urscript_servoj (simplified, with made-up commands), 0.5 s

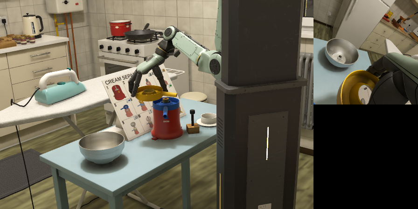R joints -19 1 107 35 -93 -64, 423 249 233, 0 1 -100, 1 100 1, 115, tips 19 -18 146, 27 127 148, 5 124 150, -16 120 145. Torso joints 824. Base. Camera -1189 544 723, 93 -19 -32, -22 -98 -5
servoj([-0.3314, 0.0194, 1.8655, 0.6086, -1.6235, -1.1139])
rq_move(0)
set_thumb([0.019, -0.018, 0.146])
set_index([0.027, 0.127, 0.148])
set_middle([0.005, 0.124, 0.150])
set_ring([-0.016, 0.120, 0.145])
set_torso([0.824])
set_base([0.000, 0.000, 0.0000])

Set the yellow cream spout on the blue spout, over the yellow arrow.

servoj([-0.1533, 0.1877, 1.6110, 0.6625, -1.8705, -1.5899])
rq_move(14)
set_thumb([0.019, 0.001, 0.150])
set_index([0.027, 0.117, 0.151])
set_middle([0.007, 0.118, 0.151])
set_ring([-0.016, 0.119, 0.145])
set_base([0.000, 0.000, -0.0004])
